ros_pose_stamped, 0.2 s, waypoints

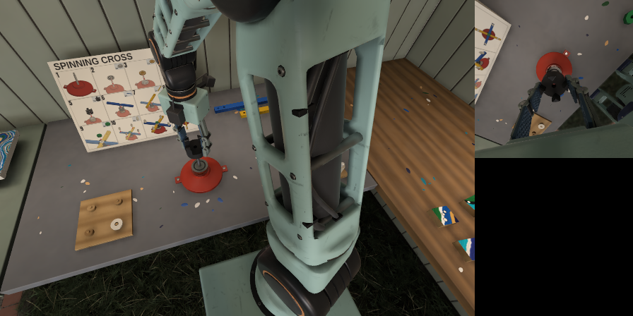R 416 117 153, 0 0 -100, -63 -77 0, 57. Base. Camera -9 115 647, 57 -16 -81, -28 -96 0
pose: {position: {x: 0.4159, y: 0.1174, z: 0.1531}, orientation: {x: 0.942, y: -0.336, z: -0.001, w: 0.000}}
gripper: {position: 0.0566}
base: {forward: 0.0000, left: 0.0000, turn_left: 0.000}

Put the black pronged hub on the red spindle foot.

pose: {position: {x: 0.4140, y: 0.1180, z: 0.1431}, orientation: {x: 0.942, y: -0.336, z: -0.001, w: 0.000}}
gripper: {position: 0.0470}
